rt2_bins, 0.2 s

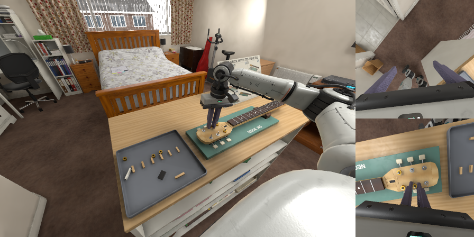R 436 -429 66, 0 0 -100, 39 92 0, 14. L 439 322 202, 0 0 -100, 74 -68 0, 128. Base. Camera 142 -46 470, 66 -42 -62, -54 -84 0

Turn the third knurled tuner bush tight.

0 128 128 128 128 128 39 255 128 128 128 128 128 128 0 128 128 128
